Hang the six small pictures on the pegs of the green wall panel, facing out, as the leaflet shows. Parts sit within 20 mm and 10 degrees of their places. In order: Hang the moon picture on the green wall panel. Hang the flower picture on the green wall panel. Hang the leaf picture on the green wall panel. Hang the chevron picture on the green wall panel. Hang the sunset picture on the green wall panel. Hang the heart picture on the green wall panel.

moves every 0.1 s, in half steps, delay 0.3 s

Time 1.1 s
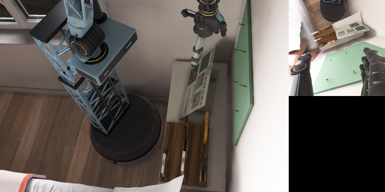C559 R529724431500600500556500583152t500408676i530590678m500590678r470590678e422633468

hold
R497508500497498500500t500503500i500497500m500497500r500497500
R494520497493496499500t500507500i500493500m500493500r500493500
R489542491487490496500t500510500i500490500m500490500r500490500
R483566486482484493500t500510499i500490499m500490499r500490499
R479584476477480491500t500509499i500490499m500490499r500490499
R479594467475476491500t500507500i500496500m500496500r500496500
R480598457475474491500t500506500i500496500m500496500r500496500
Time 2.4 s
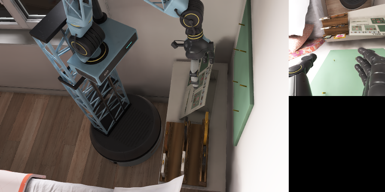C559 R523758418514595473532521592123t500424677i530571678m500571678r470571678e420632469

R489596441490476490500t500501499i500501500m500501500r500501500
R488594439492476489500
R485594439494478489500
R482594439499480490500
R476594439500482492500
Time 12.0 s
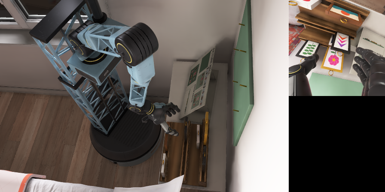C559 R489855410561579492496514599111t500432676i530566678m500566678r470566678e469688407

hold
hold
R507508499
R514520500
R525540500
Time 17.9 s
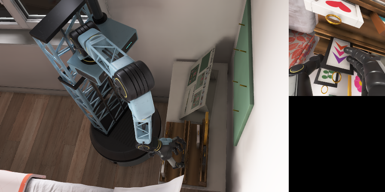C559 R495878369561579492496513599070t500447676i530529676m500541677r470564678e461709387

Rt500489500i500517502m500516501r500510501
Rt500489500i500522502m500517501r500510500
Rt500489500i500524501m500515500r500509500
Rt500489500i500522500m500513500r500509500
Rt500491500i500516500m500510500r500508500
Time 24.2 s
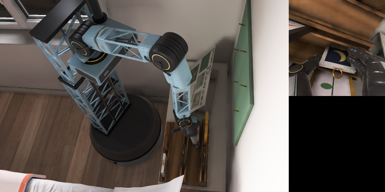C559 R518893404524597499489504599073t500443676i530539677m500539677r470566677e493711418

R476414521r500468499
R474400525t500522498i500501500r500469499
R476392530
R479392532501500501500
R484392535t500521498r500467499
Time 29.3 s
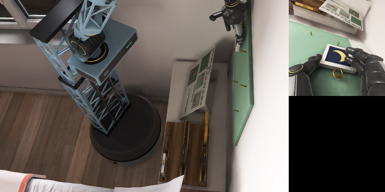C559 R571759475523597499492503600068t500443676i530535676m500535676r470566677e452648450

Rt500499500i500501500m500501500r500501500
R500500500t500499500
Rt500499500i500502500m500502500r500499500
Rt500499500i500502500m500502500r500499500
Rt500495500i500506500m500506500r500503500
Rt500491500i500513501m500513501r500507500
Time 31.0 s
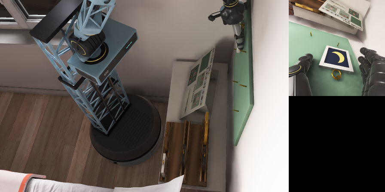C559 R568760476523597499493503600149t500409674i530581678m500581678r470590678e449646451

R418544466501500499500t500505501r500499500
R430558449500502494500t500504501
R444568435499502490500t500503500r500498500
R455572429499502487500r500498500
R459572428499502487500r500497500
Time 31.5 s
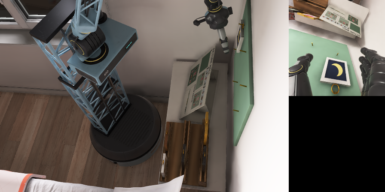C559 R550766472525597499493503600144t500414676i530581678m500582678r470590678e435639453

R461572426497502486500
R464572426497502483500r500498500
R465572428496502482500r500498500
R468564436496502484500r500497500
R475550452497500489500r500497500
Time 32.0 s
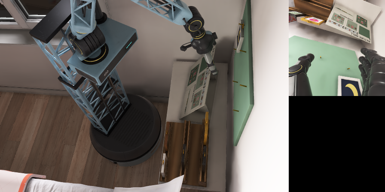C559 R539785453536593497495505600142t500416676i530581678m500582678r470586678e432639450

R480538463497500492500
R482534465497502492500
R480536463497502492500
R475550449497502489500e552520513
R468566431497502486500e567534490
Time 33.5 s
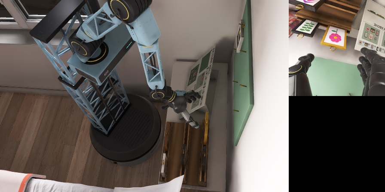C559 R517832409561579492500510599142t500416676i530581678m500582678r470582678e467665433

hold
hold
R500502500
R504510499
R511522494
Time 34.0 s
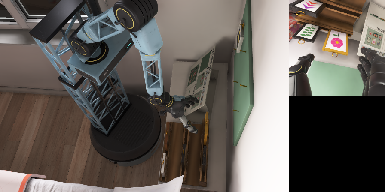C559 R515836408561579492500510599142t500416676i530581678m500582678r470582678e469668431

R524542490
R533558487
R537568489
R538566490
R533554493
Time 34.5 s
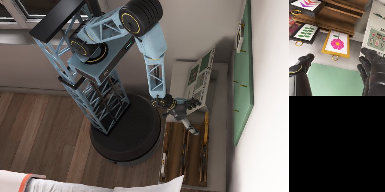C559 R519844406561579492500510599142t500416676i530581678m500582678r470582678e476676429

R524538496
R517528497
R513522499
R510516499
hold
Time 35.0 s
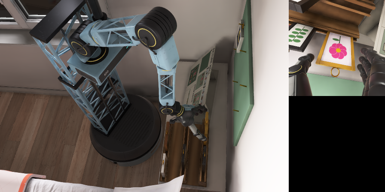C559 R527857404561579492500510599142t500416676i530581678m500582678r470582678e485688426

R500502500
hold
hold
R500498503t500503500i500497500m500497500r500497500
R500496503t500507500i500493500m500493500r500494500
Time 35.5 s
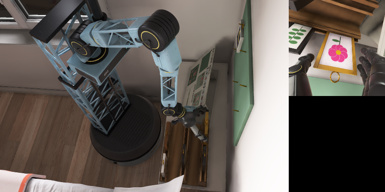C559 R529860404561579492500510599142t500416676i530581678m500582678r470582678e486691426

Rt500509500i500491500m500491500r500491500
Rt500510500i500490500m500490500r500490500
Rt500508500i500490500m500490500r500489500
Rt500494500i500489500m500489500r500501500
Ri500489500m500489500
Rt500504501i500500501m500501500r500497500
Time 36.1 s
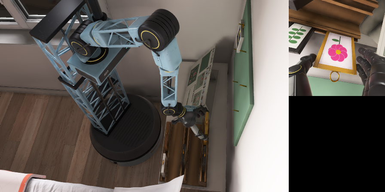C559 R529859404561579492500510599121t500425676i530570678m500570678r470572678e486690426

Rt500520502i500496501m500496501r500487501
Rt500531501i500491500m500491500r500482501
Rt500529501i500488500m500488500r500481501
R500498500t500527500i500490499m500489499r500474501
R500486500t500526499i500492499m500489500r500469501
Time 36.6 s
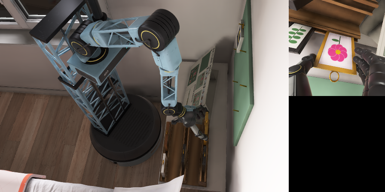C559 R529859404561579491500511599110t500427677i530560679m500560679r470572678e486690426

R500470500t500526499m500491500r500467501
R500448500e467452507
R501428501m500493500r500471501e456436513
R504408499t500522500i500501500m500498500r500474502e441418520
R506394500t500519500i500503500m500499500r500475502e428408527
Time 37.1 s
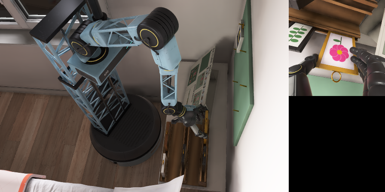C559 R528855404560579492500511599098t500432676i530546678m500554678r470575677e483685428

R510386499t500515500i500504500m500501500r500476502e418406528
R511384497t500512500i500504500m500502500r500477502e412410528
R516386496500500503500t500511500i500504500m500503500e408418526
R517388497t500511501r500478502
R518394499501498501500t500511501
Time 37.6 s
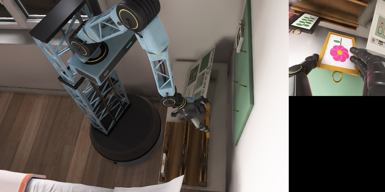C559 R530830404561579491500511599095t500433676i530549678m500552678r470577676e464662435

R514404500503498503500t500512501m500501500r500474502
R511420497t500515501i500499500m500499500r500470502
R510438499501500501500t500517501i500498500
R510452501t500518501e456484498
R508458503m500499500r500473502e467486507
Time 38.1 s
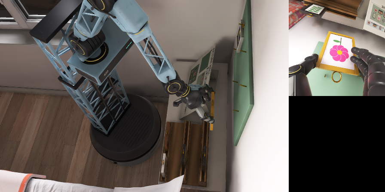C559 R534803404559581492500511599098t500432676i530552678m500553678r470576676e441646438

R508456503r500475502e474484514
R507454501501500501500e483482528
R508450503500500503500e491480548
R510446507e495480561
R510442507t500517501r500474502
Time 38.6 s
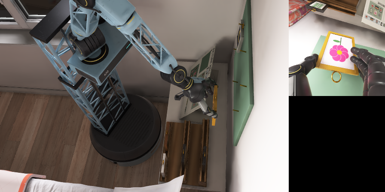C559 R536790404558581492500510599098t500431676i530550678m500553678r470576676e433642441

R508440509500500503500
R511434511
R515426518500500503500
R518420527500500503500
R522418543
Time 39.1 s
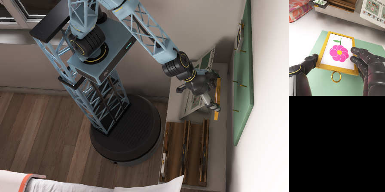C559 R538776405556582492499510599098t500431676i530550678m500553678r470576676e430637457

R525428562500500503500
R524458586501500504500
R522492596
R518522589
R511536571
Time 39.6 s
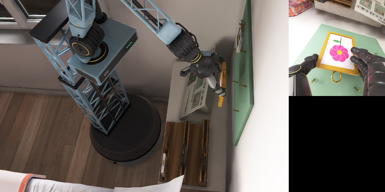C559 R544757417554584492499510599098t500431676i530550678m500553678r470576676e424633471

R505534551
R503522534
R500512517
R500504508
hold
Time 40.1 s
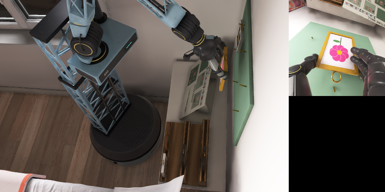C559 R548763436554584492499510600098t500431676i530550678m500553678r470576676e426633475

hold
hold
hold
R507488496500502500500
R517474494
R530456493500502500500
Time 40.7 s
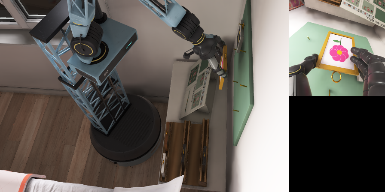C559 R548764437554584493499509600098t500431676i530550678m500553678r470576676e427633475

R538448490500504500500
R540458489
R537476492
R531490494
R527498496e527508507
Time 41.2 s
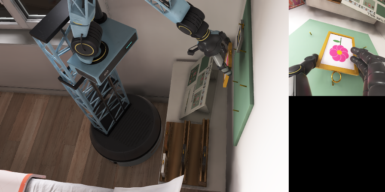C559 R554755435553584491501509600098t500431676i530550678m500553678r470576676e428633477

R521506496e527508510
R518510499e524508507
R510512499e518506504
R504508499e510504504
Re504502504
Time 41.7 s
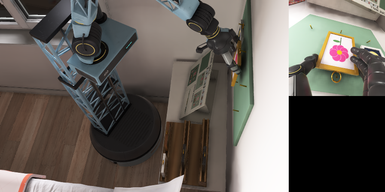C559 R562754434553584491501509600098t500431676i530550678m500553678r470576676e435635478

hold
hold
hold
R500500500t500512501r500480502
Rt500504500m500499500r500493501
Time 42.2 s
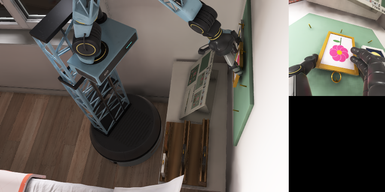C559 R563756434553584491501509600098t500431676i530550678m500553678r470576676e436636479

R501502499t500499500m500501500r500501500
Ri500501500
Rt500499500i500502500m500502500
R499498501m500502500r500500501
Rt500497500i500504500m500504500r500502500
Rt500495500i500509500m500509500r500505501
Rt500493500i500515500m500515500r500506501
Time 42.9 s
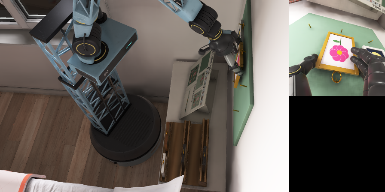C559 R563756434553584491501509600101t500429676i530551678m500554678r470578676e437636479

Rt500493500i500519500m500517500r500506501
Rt500492500i500517500m500515500r500504501
Rt500492500i500514500m500512500r500504501
R497500500t500495500i500509500r500504501
R490500501t500498500
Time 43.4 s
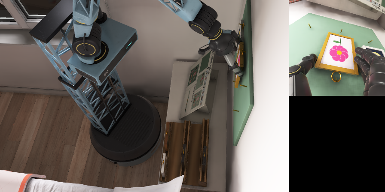C559 R563756434553584491501509600127t500422676i530570678m500572678r470586677e437636479

R480500503r500499500
R465500504
R446500505r500498500
R429510500r500498500
R417530481t500501500r500498500
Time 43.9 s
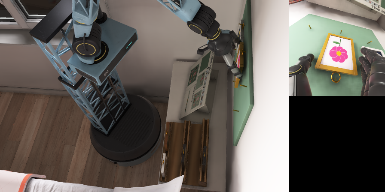C559 R560756434553584491501509600142t500416676i530581678m500581678r470589678e433635479

R422550464r500497500
R441558454e504502484
R458558452500498500500r500498500e524508487
R468558453r500498500e533510485
R472558449499498499500r500497500e538514476
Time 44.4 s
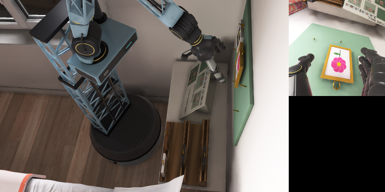C559 R542763430554584491501509600141t500417676i530581678m500581678r470585678e425633476

R475558446e538514468
R475560446499498499500e540516458
R475562443497498497500e543520452
R472568440499498496500
R469576435499498496500
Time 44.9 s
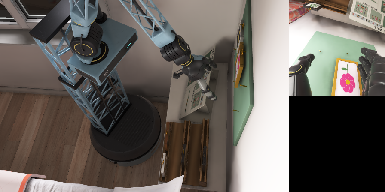C559 R534778417555583492500510600141t500417676i530581678m500581678r470582679e435636469

R468580428499498496500
R468582425497498497500
R466582426497498497500
R465584428497498497500
R465584428499498496500
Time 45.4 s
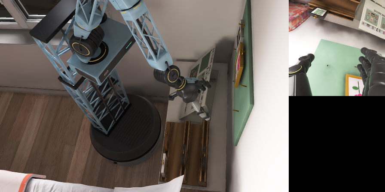C559 R526798401557582492498511599141t500417676i530581678m500581678r470581679e450645454

R466584426499498496500
R466584426497498497500
R465584431497498497500
R466582435
R469578440
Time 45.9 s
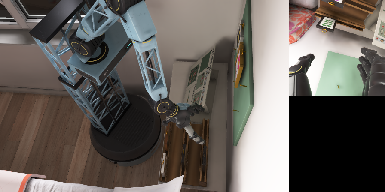C559 R517820382560580492496512599141t500417676i530581678m500581678r470581679e465663434

R473570450
R479552467499500499500e509548452
R486536483e502532467
R490520493
R497510500
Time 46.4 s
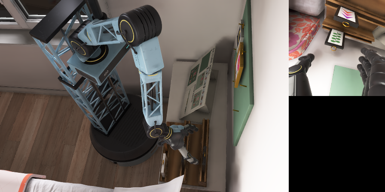C559 R510840366560579492496513599141t500417676i530581678m500581678r470581679e472680418

R500504500
hold
hold
hold
R506508500t500502500i500498500m500498500r500499500
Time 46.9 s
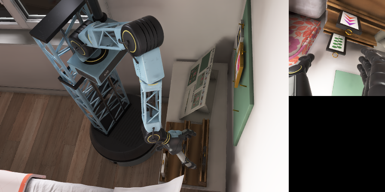C559 R508844365561579492496514599141t500417676i530581678m500581678r470581679e472683415

R511522497t500505500i500494500m500495500r500495500
R524542493t500508500i500491500m500492500r500492500
R534558492t500510500i500490500m500490500r500490499
R538566493t500508500i500496500m500490500r500490499
R538564493t500506500i500495500m500496500r500497500
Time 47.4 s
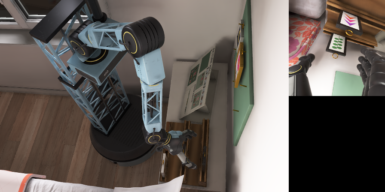C559 R510847364561579492496514599133t500421676i530577678m500577678r470578679e475687414

R533552493t500504500i500496500m500497500r500497500
R524538496t500500501i500496500m500497500r500496500
R517528497t500496500i500499500m500499500r500499500
R513522499t500500499i500499500r500499500
R510514499t500504500i500498500m500498500r500498500
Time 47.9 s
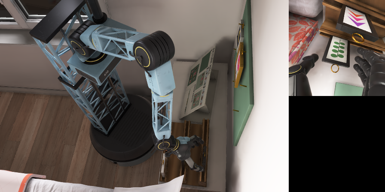C559 R519863362561579492495513599114t500430676i530568678m500567678r470568678e482701410

R506506500t500513501i500494501m500494501r500493501
Rt500502500i500499500m500500499r500499500
Ri500502500m500502500r500502500
hold
hold
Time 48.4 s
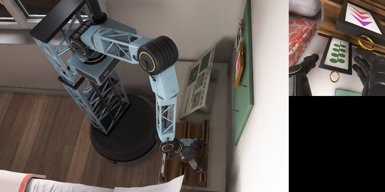C559 R522867362561579492496514599105t500435677i530564679m500563679r470563678e483705410

R499498501t500503500i500497500m500496500r500496500
R499496501t500507500i500493500m500492500r500492500
Rt500510500i500490500m500489500r500490500
Rt500510500i500489500m500489500r500489500
Ri500489500m500489500r500489500
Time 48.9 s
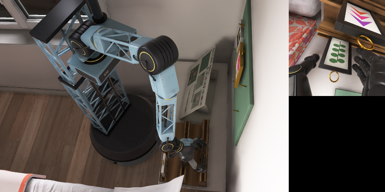C559 R522867362561579492496514599104t500435676i530563678m500562678r470561678e483704410

Rt500494500i500489500m500489500r500501500
R499500501i500489500m500490500
Rt500507500i500499500m500499500r500496500
R500500500t500523499i500494499m500494499r500486499
Rt500531497i500490498m500490498r500482499
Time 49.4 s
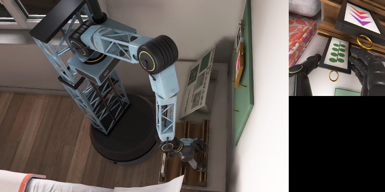C559 R521866362561579492496514599086t500437676i530546678m500546678r470557678e483704410

Rt500526497r500481498
R500498500t500525497i500491499m500490499r500472498
R500488500t500524496i500494499m500491499r500468497
R500472500
R501448501m500493499
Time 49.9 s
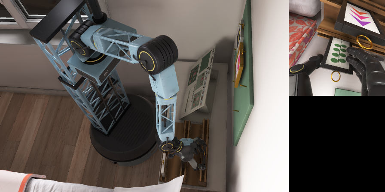C559 R521866362561579492496514599068t500447676i530535677m500538677r470560678e483704410

R503428503
R504408510m500497500r500467497
R508394517
R513388524501500501500
R518390530
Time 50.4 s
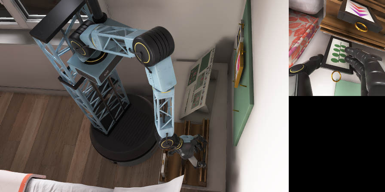C559 R522852363561579491496514599063t500447676i530532676m500534677r470560678e479691415

R521392535501500504500
R522392540
R525392543501500504500
R525396543501500504500
R527396544501498504500
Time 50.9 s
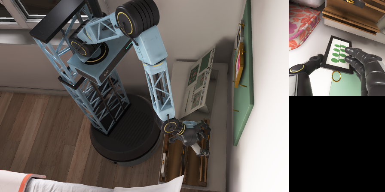C559 R526823371559580492496513599063t500448676i530532676m500534677r470560678e467667430

R525396545501498504500
R527396547501500504500
R527396547501500504500
R528396545501500504500
R528398545501500504500
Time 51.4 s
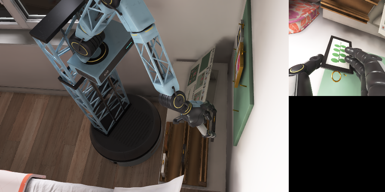C559 R533796382556582492495513599063t500448676i530532676m500534677r470560678e453649448

R525408543
R521420538
R515438527
R513456518
R507476510
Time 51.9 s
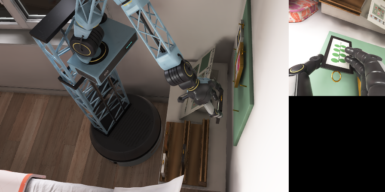C559 R539772394554584492495512599063t500448676i530532676m500534677r470560678e442640464

R506488506
R501494501
hold
hold
hold
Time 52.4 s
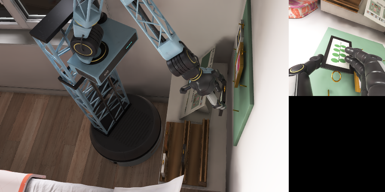C559 R541765396554584493495512599063t500448676i530532676m500534677r470560678e439638467

R507488499500498500500
R516474496501498501500
R530456490500496503500
R538446487501496504500
R540454489
R535474493500498500500
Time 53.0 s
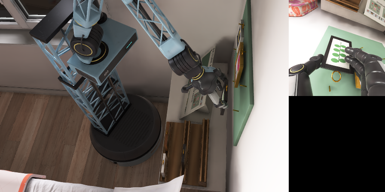C559 R544760395553584494493511599063t500448676i530532676m500534677r470560678e439638468

R528490494
R525498494
R523506494
R518512496
R513512499
